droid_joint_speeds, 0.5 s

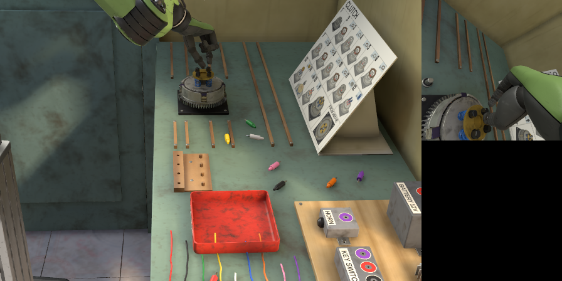R joints -12 44 95 -64 43, 390 -522 121, -16 -34 -93, 84 -55 5, 5, tips 15 32 124, 15 61 125, 7 44 69, -10 41 64. Torso joints 917. Base. Camera -1140 -619 814, 85 4 -53, 7 -100 3

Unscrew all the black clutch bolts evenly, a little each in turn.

[0.40, -0.20, -0.20, -0.92, 1.54, 0.94, 0.000, 0.000, 0.000, 0.000, 0.000, 0.000, 0.000, 0.000, 0.005, 0.000, -0.001, 0.002, 0.000, 0.000, 0.000, 0.000]
